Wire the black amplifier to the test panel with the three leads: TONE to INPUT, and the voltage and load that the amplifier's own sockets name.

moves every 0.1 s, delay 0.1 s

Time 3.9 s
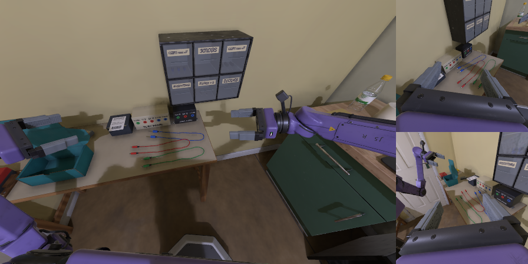C547 R529578337405523522522496598094e621539256 L401573328556532577572528436094e393630255

hold
B501500503
B502500512
B504500526
L499500500 B505500539
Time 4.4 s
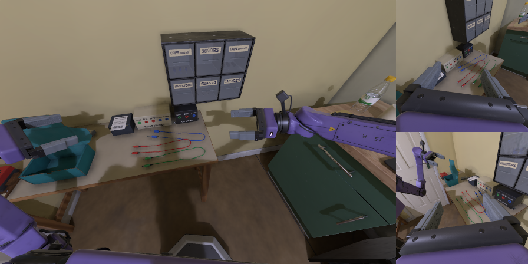C547 R529578337405523522522496598094e620539256 L401573329555532577572528436094e392630255

R498500501 B507500551
L498500499 B509501560
R498500500 B511501568
B511501574
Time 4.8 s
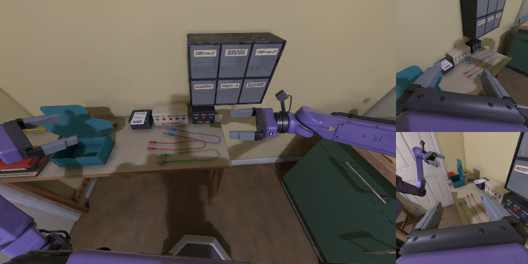C547 R529578337405523522521496598094e621539252 L400573328555532577572528436094e393630257

B511501578
L499500499 B512501580
B512501579
B512501576
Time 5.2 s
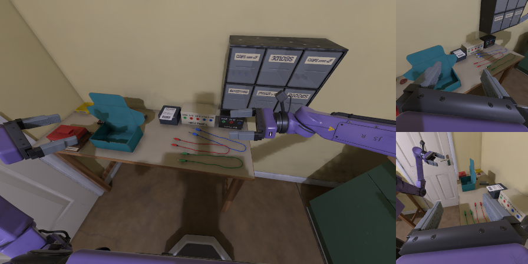C547 R529578337405523522521496598094e621539256 L400573328556532577572528436094e393630255

B511501571
B510501564
B508501556
B506500545
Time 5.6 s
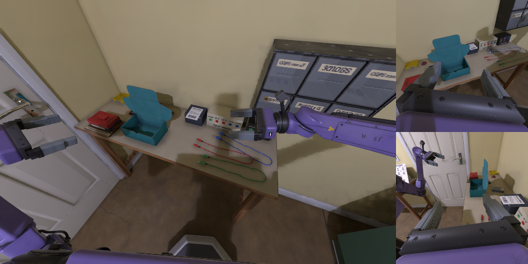C547 R529578337405523522521496598094e621539254 L400573328556532577572528436094e393630256

L501500500 B505500533
R502500499 L502500500 B503500521
hold
L502499501
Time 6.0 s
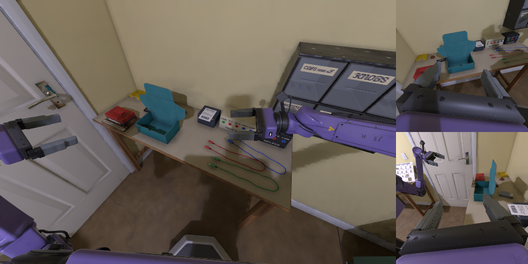C547 R529579337405523522521497598094e621539256 L400573328556532577572528436094e393630255

R501499499
hold
hold
hold
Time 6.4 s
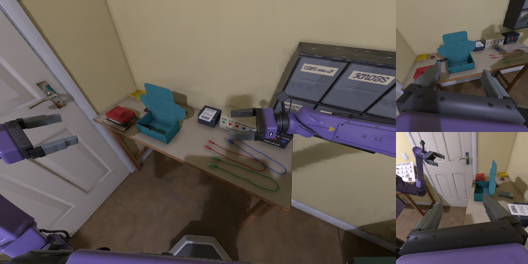C547 R529578337405523522521496598094e621539256 L401573329556532577572528436094e393630255

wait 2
R500500500
R498500503501501501500
R496501508501503502500
R494501514502505503500
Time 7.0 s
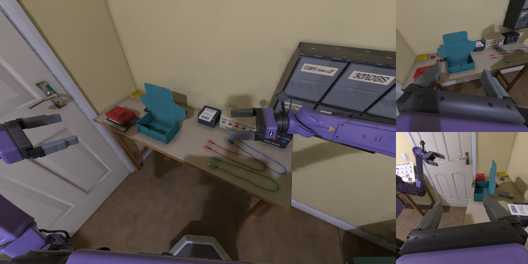C547 R529578338405522523522496597094e621539257 L401573329556532577572528436094e393630255

R493502521503507504500e503514512
R493504527504510504500e504519515
R494506532504513505500e505525516
R498509537504516505500e505527516
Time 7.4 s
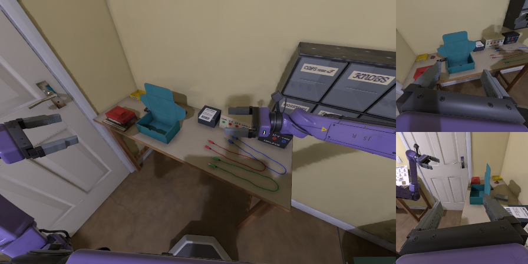C547 R527579345407517531530494595094e622545262 L401573329555532577572528436094e393630255

R502514540503519504500e506531515
R507519543501521502500e506536515
R514526543499523500500
R522533542497523498500
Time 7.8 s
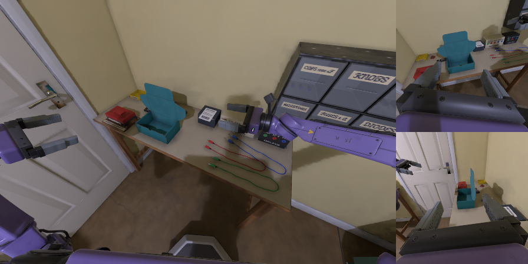C547 R528585360416513553553493585094e623555267 L401573329555532577572528436094e393630255

R529540538494523496500
R535546533491523493500
R539551526488521492500e506539498
R542555519486519490500e507537495
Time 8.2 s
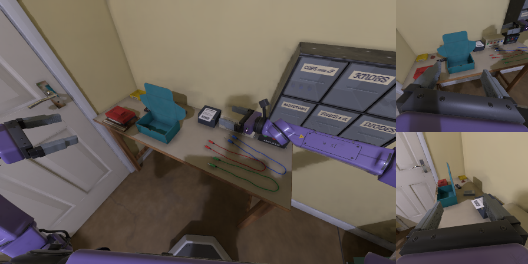C547 R538600372434523571572496569094e625569268 L401573328556532577572528436094e393630255

R543556511485516490500e506535492 Le500499500
R541555504484514490500e505530490
R537551498485511491500e504525490
R533545494486508492500e504521489
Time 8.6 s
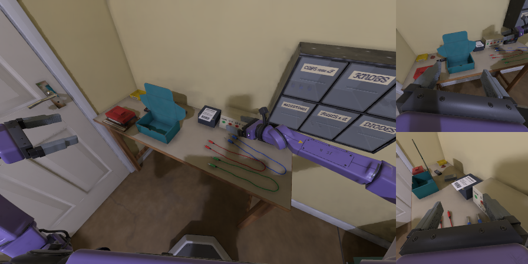C547 R552618374450543575583499556094e627579266 L401573329556532577572528436094e393630255

R527538492487506493500e503516491
R522529492489504494500e502512493
R515520494492502496500e501509495
R508512496
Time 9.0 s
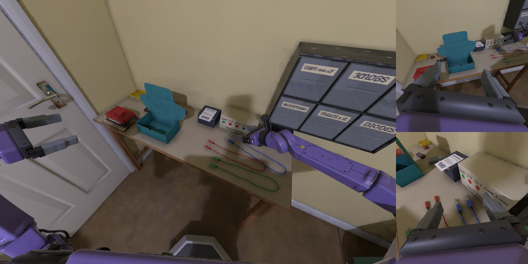C547 R559629372457555572586500552094e628584263 L401573329556532577572528436094e393629255

hold
hold
hold
R501502500500501500460
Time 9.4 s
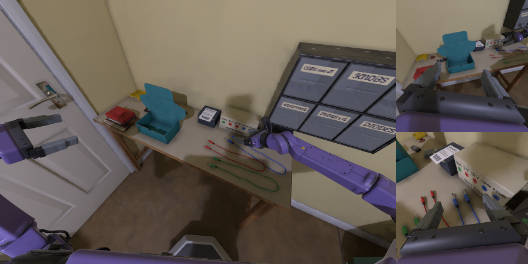C547 R561631371458557570586500552094e628585262 L401573329556532577572528436094e393630255

R501504501500501500460
R502509502500500500460
R502512503
R502516505
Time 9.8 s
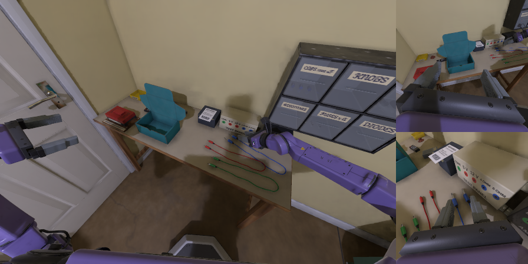C547 R561633372458557570586500551033e627586263 L401573329556532577572528436094e393630255

R500517508
R497519514
R492520521
R490521525
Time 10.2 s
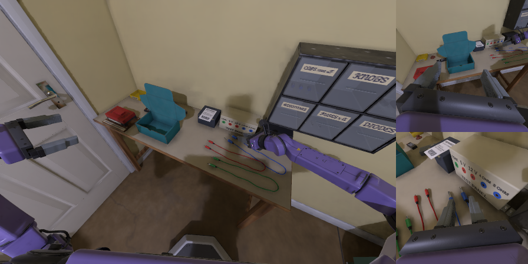C547 R561639375458557570586500552033e625588267 L401573329555532577572528436094e393630255

R489520526
R491518521
R494515514
R496513507
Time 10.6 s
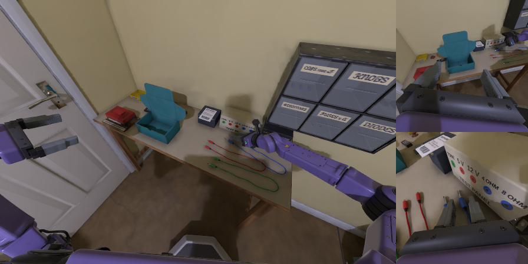C547 R557646383457557570586500552033e620591274 L401573328555532577572528436094e393630255

R499510503
R499508501
R500505501
hold
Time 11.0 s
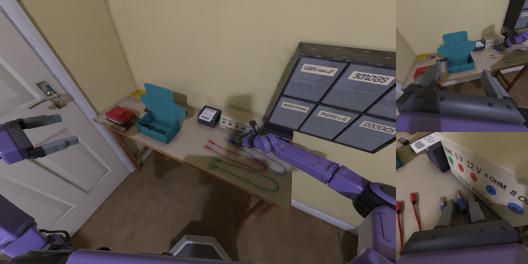C547 R557648384458557570586500552033e619593276 L401573329556532577572528436094e393630255

hold
hold
R501502500499500499467
R501500500
hold
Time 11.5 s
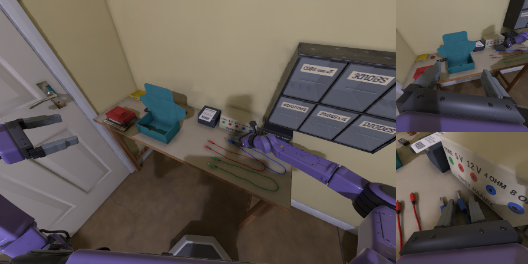C547 R557648384458557570586500552013e619592276 L401573329556532577572528436094e393630255

hold
hold
R500499500
R501495499
R501490498
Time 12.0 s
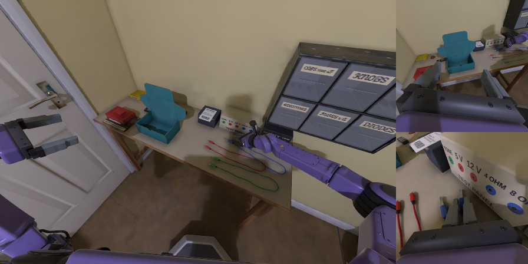C547 R557648384458558570586500552013e619592275 L401573329556532577572528436094e393630255

R504482495500502500500
R509476491500505500500
R519473484500511500500
R531475475500518500500
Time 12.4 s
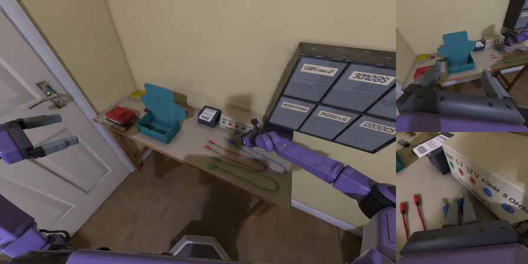C547 R560641381462558572588500547013e622589271 L401573329556532577572528436094e393630255

R543480465500526500500
R553484457500532500500
R560487453501536500500
R562489450501538500500
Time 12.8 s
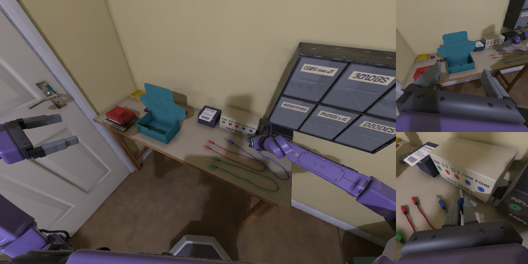C547 R573636370483558580598500521013e630586256 L401573329556532577572528436094e393630255

R563491449501539500500
R562493449500539500500
R558497457500535500500
R552502468500530500500
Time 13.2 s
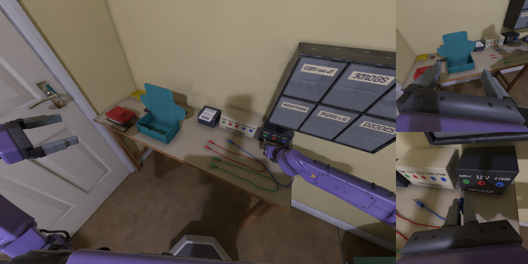C547 R594632353519557580597500477013e634581243 L401573329556532577572528436094e393630255

R541507485499521500500
R531511500499514500500
R519511509
R511509511
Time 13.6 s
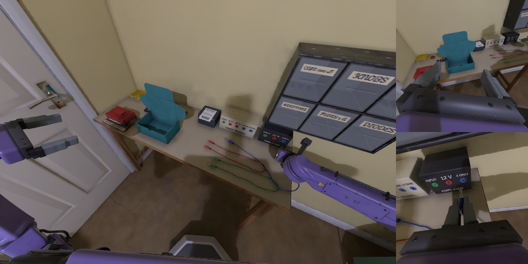C547 R608635348537558573589500454013e634581242 L401573329556532577572528436094e393630255

hold
R502502503
hold
hold
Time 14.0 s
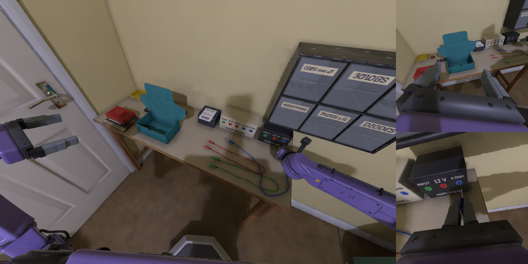C547 R609636350538558572589500454013e633582243 L401573329556532577572528436094e393630255

R501500503
R502500506e499505502
R504499510500500499500
R505500511
R506499512
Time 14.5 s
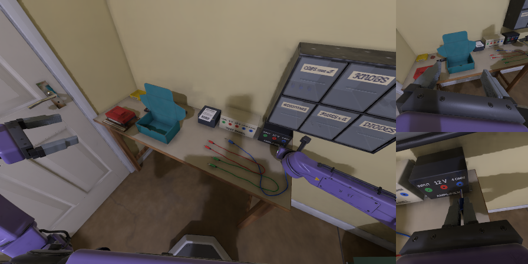C547 R610636353538557572589499454013e633583245 L401573329556532577572528436094e393630255

R505500511
R505500510
R504500508
R503499507
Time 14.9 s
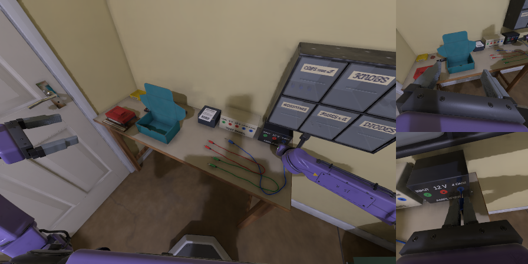C547 R612636356538558572589499454013e633584247 L401573329556532577572528436094e393630255

R503499506501500500500
hold
hold
hold
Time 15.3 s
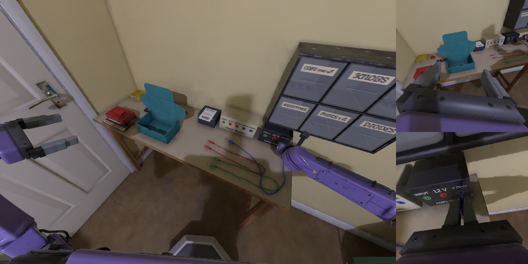C547 R613636358538557572589500454013e632584247 L401573329556532577572528436094e393630255

R502499504
R504499508
R506499512
R507500514
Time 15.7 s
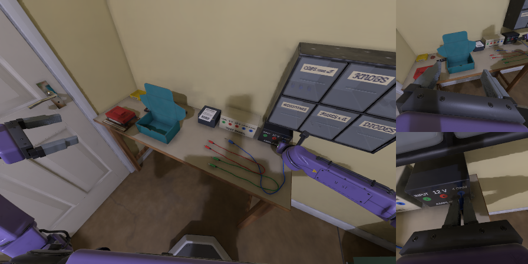C547 R613636360538558572589500454013e632585249 L401573329556532577572528436094e393630255

R507500515
R508500516
R508500515
hold
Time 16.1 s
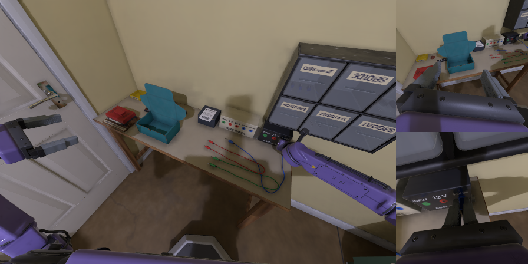C547 R615636363538558572589500453013e632585251 L401573329556532577572528436094e393630256

hold
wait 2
R501500502
R499500498
R499499497
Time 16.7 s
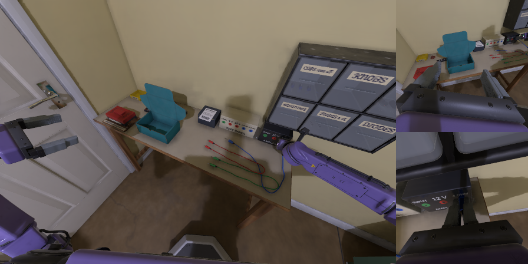C547 R615636362538558572589500453013e632585250 L401573329556532577572528436094e393630255

hold
hold
hold
R498499498
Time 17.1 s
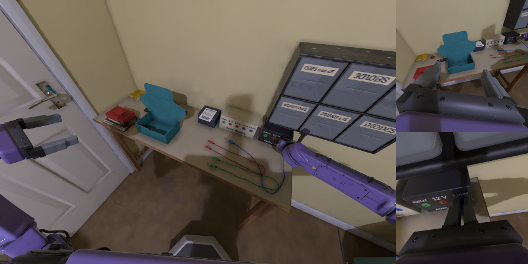C547 R615636362538557573589500454013e632585250 L401573328555533577572528436094e393630255

hold
hold
R500499499
hold
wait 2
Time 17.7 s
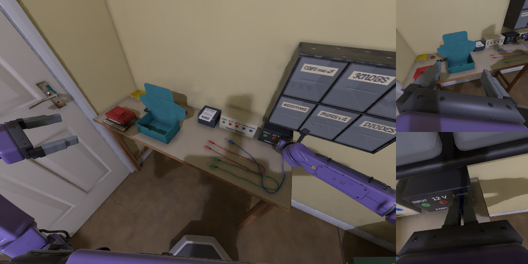C547 R615636362538557573589500454013e632585250 L401573328556532577572528436094e393630255

R500499499500500500514
hold
hold
hold
hold
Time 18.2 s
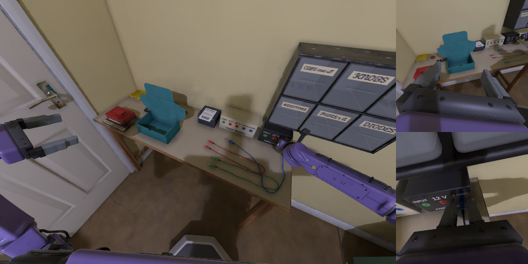C547 R615636362538557573589500454027e632585250 L401573329556532577572528436094e393630255

hold
R499499498
R497497494
R494493489
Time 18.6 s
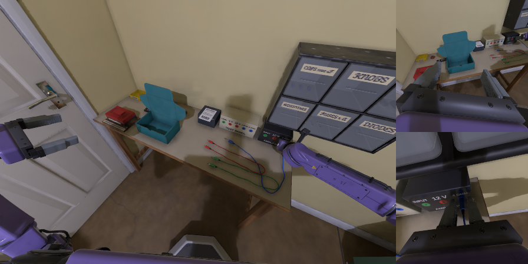C547 R615636361538557573589500454027e632585249 L401573329556532577572528436094e393630255

R489487484500499500500
R483483482500496500507
R473483485499491500500
R461486492499483500500
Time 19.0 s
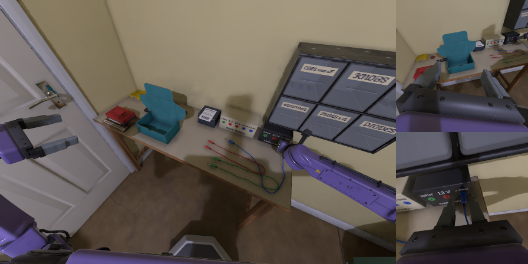C547 R608630356533557575591500459034e633582245 L401573329556532577572528436094e393630255

R448492501498475500500
R438497509498468501500
R432499513497463501500
R429500515497461501500
